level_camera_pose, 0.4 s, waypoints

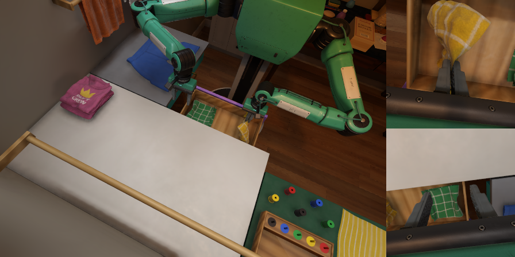R 12 722 557, 0 99 -12, -91 5 40, 60. L 368 856 554, -3 100 -7, -90 0 43, 3. Base. Camera 1664, 8 87 49, 100 -9 0
R503681389500599488409505540060 L592714388497600493410500543003 B500500500

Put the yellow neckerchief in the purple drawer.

L577732396497600493409500542000
